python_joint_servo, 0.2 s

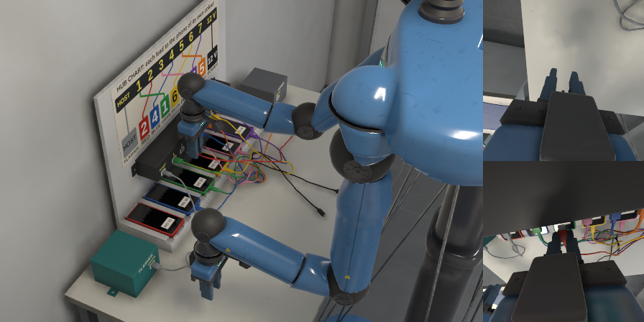R joints -12 34 72 0 -106 11, 617 -106 948, 0 0 -100, 1 -100 0, 15. L joints 9 -8 119 0 -111 -9, 371 263 892, 0 0 -100, 1 -100 0, 27. Torso joints 737. Base. Camera -89 1055 2106, 33 -68 -66, -90 -44 1
right.servo_j([-0.202, 0.590, 1.258, 0.000, -1.851, 0.196])
right.gripper.move(0.015)
left.servo_j([0.164, -0.147, 2.083, 0.004, -1.934, -0.156])
left.gripper.move(0.027)
torso.move(0.737)
base.move(0.000, 0.000, 0.000)

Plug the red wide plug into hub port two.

right.servo_j([-0.201, 0.600, 1.230, 0.000, -1.827, 0.195])
right.gripper.move(0.000)
left.servo_j([0.165, -0.147, 2.083, 0.005, -1.934, -0.157])
